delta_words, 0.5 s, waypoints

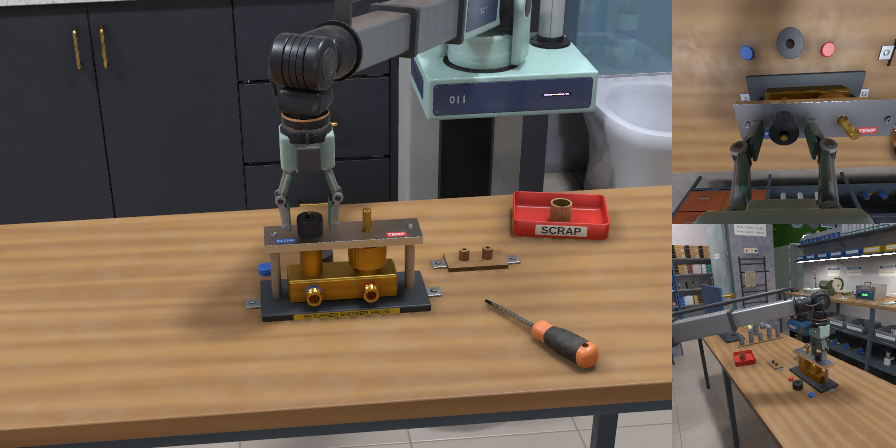R -52 664 1300, 0 100 0, 100 0 8, 52. Base. Camera 798, -1 46 89, 100 2 0

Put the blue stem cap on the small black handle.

R left 24 up 35 away 28 close 12 B500500500
